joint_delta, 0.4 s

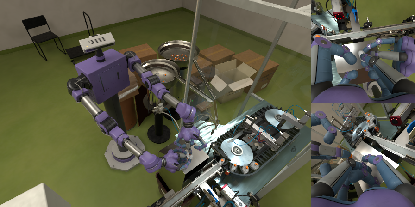R joints 60 0 34 84 -76 127, 899 -38 36, 45 81 -38, -19 -33 -93, 0, tips 0 21 148, 8 0 178, 0 -23 103, -42 0 179. L joints 82 -15 17 33 -86 151, 893 -16 92, 40 -28 -87, 28 -87 41, 15, tips 0 0 179, 34 0 132, 0 -34 132, -34 0 132. Camera 1121 -563 1089, -49 51 -71, 73 68 -2

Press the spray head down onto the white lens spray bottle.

R502500495501501497500t500504494i500500499m500500503r501500499 L494500498495508495501t500500500i500500500m500500501r500500500
